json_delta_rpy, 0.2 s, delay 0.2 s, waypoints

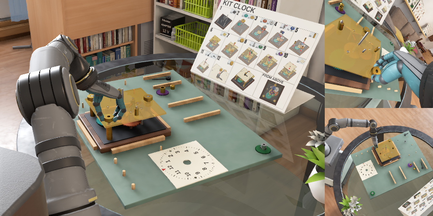R 530 190 100, 0 1 -100, 44 -90 -1, 18, tips 11 23 104, 21 53 105, 6 54 105. Base. Camera -297 -236 649, 83 28 -49, 34 -94 3

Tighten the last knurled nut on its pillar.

{"arm": {"position": {"x": 0.3, "y": 1.6, "z": 0.5}, "rotation": {"roll": -0.7, "pitch": 0.2, "yaw": -26.0}, "grip": 0.03, "thumb": {"thumb_x": 6.3, "thumb_y": 18.1, "thumb_z": -5.0}, "index": {"index_x": -2.1, "index_y": -9.2, "index_z": -2.6}, "middle": {"middle_x": -0.2, "middle_y": -6.6, "middle_z": -2.7}}, "base": {"forward": 0.1, "left": -0.6, "turn_left": 0.0}}
